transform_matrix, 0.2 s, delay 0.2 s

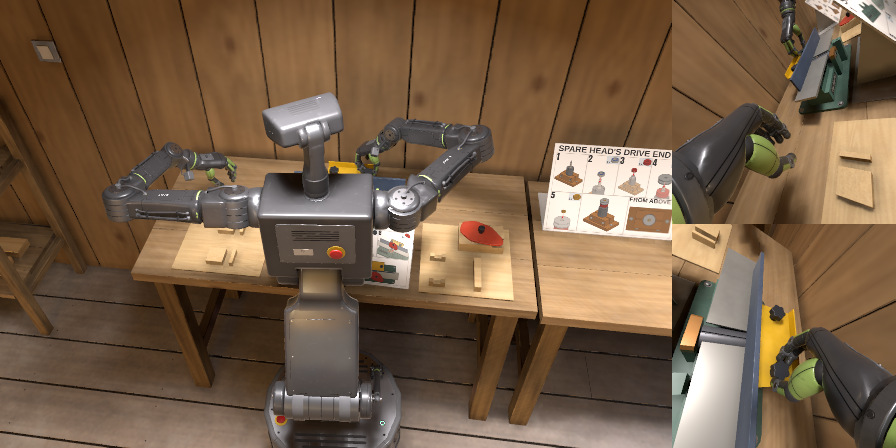R 490 -122 143, -3 -5 -100, 52 85 -5, 26, tips 17 26 124, 24 66 125, 6 67 125, -10 41 56, -22 41 51. L 401 352 168, 13 -23 -97, -48 84 -26, 24, tips 15 -27 124, 21 -66 126, 5 -66 125, -13 -67 121, -27 -68 110. Base. Camera -1079 -141 1501, 69 6 -72, 5 -100 -3
right matrix: -0.854 0.519 -0.029 0.490 0.520 0.853 -0.045 -0.122 0.002 -0.054 -0.999 0.143; gripper: 0.026; thumb: 0.017 0.026 0.124; index: 0.024 0.066 0.125; middle: 0.006 0.067 0.125; ring: -0.010 0.041 0.056; little: -0.022 0.041 0.051
left matrix: -0.868 -0.480 0.127 0.401 -0.497 0.838 -0.227 0.352 0.003 -0.261 -0.965 0.168; gripper: 0.024; thumb: 0.015 -0.027 0.124; index: 0.021 -0.066 0.126; middle: 0.005 -0.066 0.125; ring: -0.013 -0.067 0.121; little: -0.027 -0.068 0.110
base: 0.000 0.000 0.000

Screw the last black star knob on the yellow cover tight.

right matrix: -0.469 0.882 -0.051 0.491 0.883 0.468 -0.026 -0.122 0.001 -0.058 -0.998 0.144; gripper: 0.011; thumb: 0.015 0.041 0.120; index: 0.022 0.058 0.123; middle: 0.006 0.059 0.122; ring: -0.010 0.043 0.055; little: -0.021 0.041 0.051
left matrix: -0.868 -0.480 0.128 0.402 -0.497 0.838 -0.226 0.352 0.001 -0.260 -0.966 0.168; middle: 0.004 -0.066 0.125; ring: -0.013 -0.066 0.121; little: -0.027 -0.069 0.110
